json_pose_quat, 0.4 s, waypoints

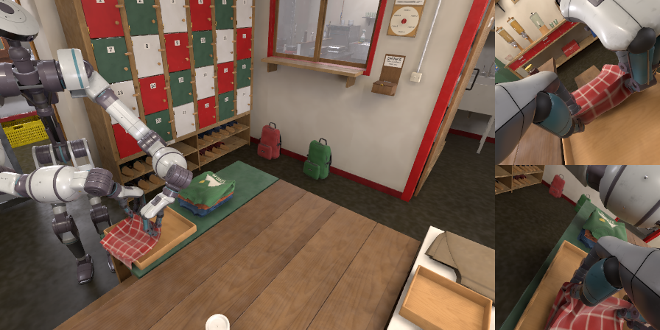R 614 288 94, 1 -3 -100, -33 94 -3, 0, tips 21 44 153, 29 62 154, 6 59 154. L 749 340 82, 3 -9 -100, -33 94 -10, 0, tips 20 -45 154, 30 -63 155, 6 -62 155. Base. Camera 1681 268 902, -76 41 -51, 47 88 2
{"right": {"position": [0.614, 0.288, 0.094], "rotation": [0.002, -0.169, 0.985, -0.014], "gripper": 0.000, "thumb": [0.021, 0.044, 0.153], "index": [0.029, 0.062, 0.154], "middle": [0.006, 0.059, 0.154]}, "left": {"position": [0.749, 0.340, 0.082], "rotation": [0.006, -0.167, 0.985, -0.049], "gripper": 0.000, "thumb": [0.020, -0.045, 0.154], "index": [0.030, -0.063, 0.155], "middle": [0.006, -0.062, 0.155]}, "base": [0.000, 0.000, 0.000]}

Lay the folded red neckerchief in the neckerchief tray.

{"right": {"position": [0.601, 0.322, 0.071], "rotation": [0.005, -0.165, 0.986, -0.022], "thumb": [0.023, 0.061, 0.148], "index": [0.029, 0.051, 0.150], "middle": [0.007, 0.055, 0.152]}, "left": {"position": [0.736, 0.375, 0.062], "rotation": [0.009, -0.167, 0.984, -0.056], "thumb": [0.023, -0.067, 0.148], "index": [0.029, -0.050, 0.150], "middle": [0.007, -0.056, 0.152]}}
